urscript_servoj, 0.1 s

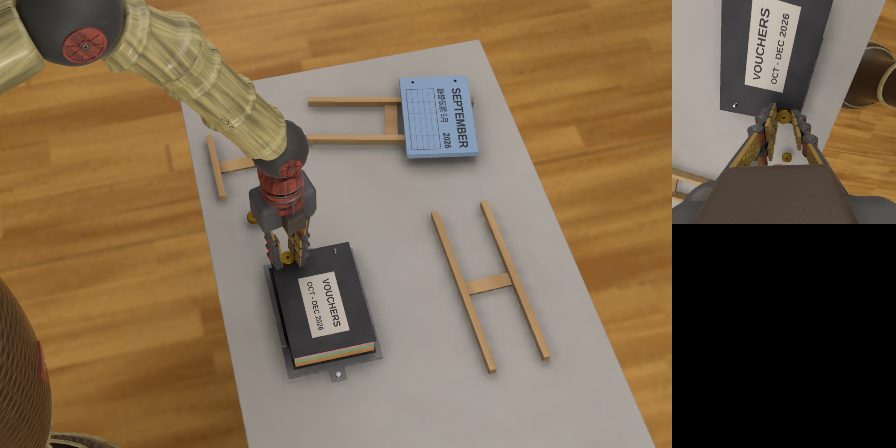R joints -11 37 32 85 0 27 87, 599 117 72, -1 0 -100, -97 -24 1, 23. Torso joints 392. Base. Camera 481 -736 1455, 13 54 -83, 97 -24 -1
servoj([-0.2004, 0.6436, 0.5509, 1.4889, 0.0037, 0.4643, 1.5225])
rq_move(210)
set_torso([0.392])
set_base([0.000, 0.000, 0.0000])

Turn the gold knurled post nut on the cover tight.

servoj([-0.1996, 0.6459, 0.5503, 1.4837, 0.0062, 0.4705, 2.0034])
rq_move(219)
set_base([0.000, 0.000, -0.0001])
